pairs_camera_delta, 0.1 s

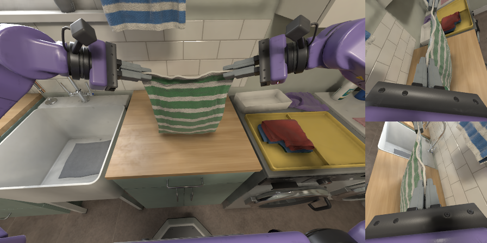R 126 -134 357, -84 3 54, -4 -100 0, 7. L -99 -124 350, 80 -3 60, 4 100 0, 6. Base. Head -3 48. Camera 570, 0 -67 -74

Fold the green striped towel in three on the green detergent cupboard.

R: position x=+0 y=-1 z=+3 grip=+1 | L: position x=+0 y=-1 z=+3 rotation rx=-0.2 ry=+0.0 rz=+0.0 grip=-6 | base forward=+0 left=+0 turn_left=+0.0
